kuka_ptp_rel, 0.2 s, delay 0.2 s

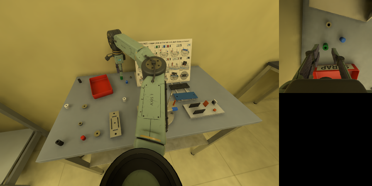R joints 13 106 -93 54 -75 96 -72, 862 168 915, 0 1 -100, -92 -40 0, 38. Torso joints 598. Base. Head 2 45. Camera 237 2 1329, 70 2 -71, 3 -100 0

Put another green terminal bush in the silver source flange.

PTP_REL {A1 0.40, A2 -0.92, A3 -0.43, A4 0.95, A5 -0.47, A6 -1.08, A7 0.37}
